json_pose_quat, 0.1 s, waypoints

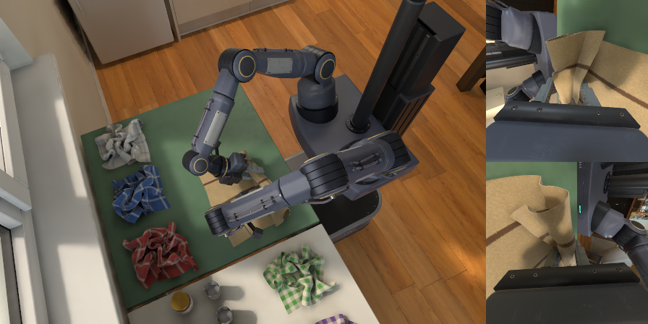R 412 38 842, -78 26 -56, -58 2 82, 26. L 416 125 842, -81 -21 -55, 57 -2 -82, 52. Base. Camera 651 490 1867, -19 -44 -88, -90 44 -3
{"right": {"position": [0.412, 0.038, 0.842], "rotation": [0.241, 0.573, -0.672, -0.402], "gripper": 0.026}, "left": {"position": [0.416, 0.125, 0.842], "rotation": [0.256, -0.594, -0.651, 0.398], "gripper": 0.052}, "base": [0.000, 0.000, 0.000]}

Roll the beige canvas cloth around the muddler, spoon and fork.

{"right": {"position": [0.412, 0.038, 0.843], "rotation": [0.235, 0.577, -0.673, -0.399], "gripper": 0.017}, "left": {"position": [0.418, 0.125, 0.843], "rotation": [0.257, -0.591, -0.652, 0.399]}}
